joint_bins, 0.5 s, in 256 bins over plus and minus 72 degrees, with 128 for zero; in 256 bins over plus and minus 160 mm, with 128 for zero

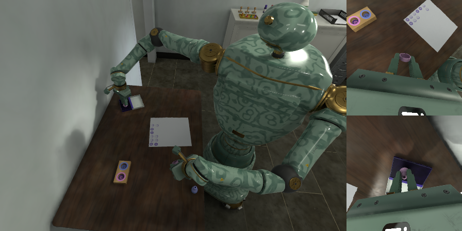R joints 72 98 -100 79 -94 64 -38, 275 -673 38, 0 1 -100, -5 -100 -1, 14. L joints 65 -2 -63 71 103 -90 -24, 459 -155 109, -21 -58 -79, -94 34 0, 26. Torso joints 280. Base. Camera 778 32 816, -56 -38 -73, -58 81 3

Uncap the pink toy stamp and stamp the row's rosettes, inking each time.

127 127 128 127 129 127 128 0 128 128 128 127 128 128 128 0 128 128 128 128
